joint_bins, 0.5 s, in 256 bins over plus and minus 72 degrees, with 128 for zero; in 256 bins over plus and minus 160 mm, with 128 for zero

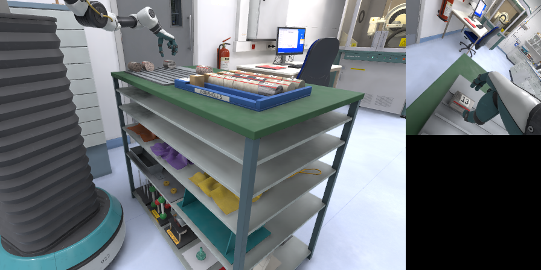R joints 47 -7 47 -27 -57 34, 696 -204 971, 8 -3 -100, 92 -39 9, 58, tips 15 10 124, 24 83 125, 6 83 125, -10 41 66, -22 39 60. Torso joints 453. Base. Camera -408 -1000 1060, 81 42 -41, 46 -89 1

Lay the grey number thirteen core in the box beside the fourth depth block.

128 128 123 126 132 131 155 128 128 128 128 128 128 128 128 128 128 128 128 128 128 128 128 128 128 128
